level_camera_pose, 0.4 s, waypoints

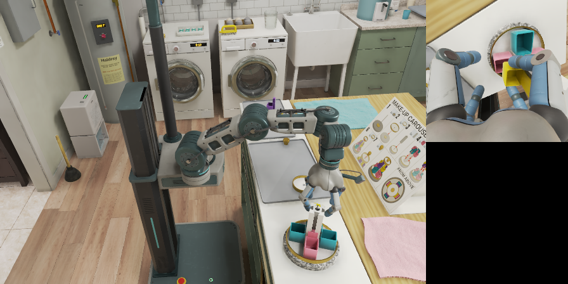R 308 826 763, -6 99 -9, -93 -9 -34, 75, tips 0 -53 157, 42 0 155, 0 41 154, -53 0 158. Base. Camera 961, -3 59 81, 100 5 0
R577706441494599491407491466075t500500500i500500500m500500500r500500500 B500500500

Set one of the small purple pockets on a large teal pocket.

R578706441494599491407491465086i511500503m500511503
